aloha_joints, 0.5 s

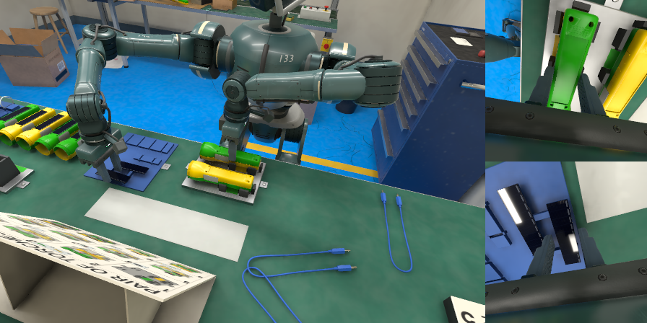R joints 105 56 -111 92 -81 82 -54, 489 -325 27, -1 1 -100, 100 -3 -1, 36. L joints 112 11 -103 113 -73 75 8, 322 -20 63, 1 0 -100, 100 2 1, 36. Torso joints 260. Base. Camera 895 145 571, -72 -17 -67, -29 96 6
[1.947, 0.194, -1.792, 1.969, -1.282, 1.309, 0.144, 0.32, 1.829, 0.981, -1.934, 1.609, -1.422, 1.423, -0.951, 0.33, 0.260, 0.000, 0.000, 0.000]

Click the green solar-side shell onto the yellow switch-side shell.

[1.918, 0.180, -1.825, 1.967, -1.318, 1.285, 0.154, 0.23, 1.828, 0.978, -1.933, 1.601, -1.419, 1.425, -0.956, 0.33, 0.259, 0.000, 0.000, 0.000]
